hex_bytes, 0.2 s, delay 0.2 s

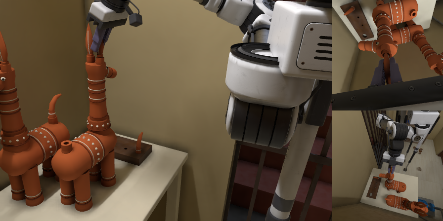R -179 174 778, -40 90 18, -42 0 -91, 11. Base. Camera 630, 2 42 91, 100 -5 0

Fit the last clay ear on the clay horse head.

7F48027E58007F27FFF0C800800800
